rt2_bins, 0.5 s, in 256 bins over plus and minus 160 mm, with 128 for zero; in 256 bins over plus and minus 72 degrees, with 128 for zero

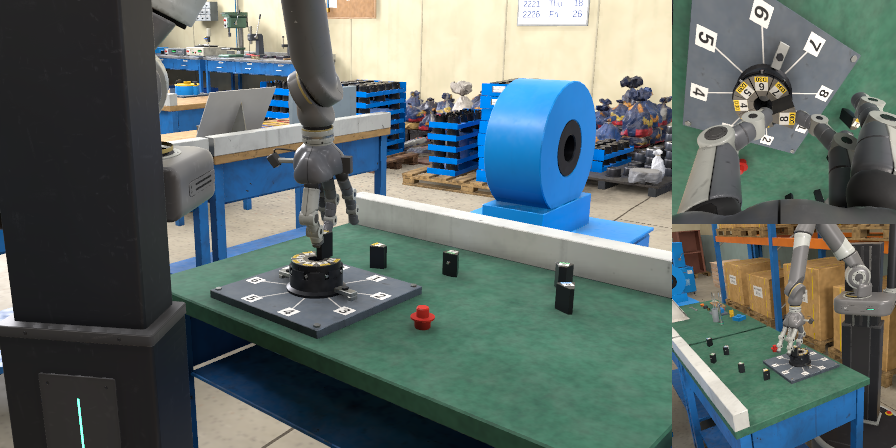R 357 -237 123, 9 -1 -100, 98 -20 9, 26, tips 0 -26 176, 30 96 176, 0 24 177, -30 96 176. Base. Camera -995 -504 512, 95 17 -26, 17 -98 -1

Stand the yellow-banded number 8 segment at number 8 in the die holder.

0 128 128 119 128 128 128 235 128 128 128 128 128 128 128 128 128 128 128 128 128 128 128
